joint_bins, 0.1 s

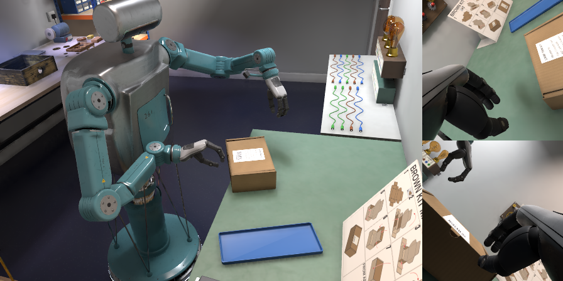R joints 28 35 -82 130 -58 -66 75, 395 -26 860, 71 22 -67, 60 31 74, 16, tips 15 31 125, 21 62 125, 4 62 125. L joints 50 50 -28 104 69 -77 -7, 537 269 923, 0 0 -100, -77 63 0, 26, tips 15 -26 124, 21 -67 125, 5 -67 125. Torso joints 258. Base. Camera 806 -968 1582, -35 77 -52, 93 37 -8

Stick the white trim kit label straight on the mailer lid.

128 123 123 121 124 136 131 44 128 128 128 128 128 128 128 128 128 132 123 125 124 128 127 124 68 128 128 128 128 128 128 128 128 128 127 128 128 128
